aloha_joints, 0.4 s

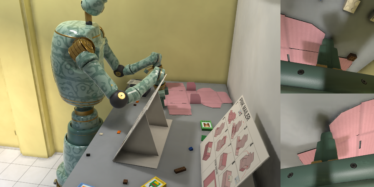R joints 47 29 -46 100 83 -115 89, 507 -150 824, 17 13 -98, 4 99 14, 0. L joints 33 6 -14 97 59 -139 65, 524 206 814, 20 5 -98, 5 100 6, 0. Torso joints 299. Base. Camera 370 -1537 1495, 0 92 -39, 100 -1 -1
[0.568, 0.107, -0.253, 1.699, 1.038, -2.425, 1.132, 0.00, 0.819, 0.498, -0.812, 1.751, 1.453, -2.007, 1.548, 0.00, 0.299, 0.000, 0.000, 0.000]

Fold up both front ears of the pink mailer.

[0.569, 0.111, -0.245, 1.695, 1.052, -2.411, 1.119, 0.00, 0.790, 0.487, -0.716, 1.780, 1.516, -1.907, 1.460, 0.00, 0.298, 0.000, 0.000, 0.000]
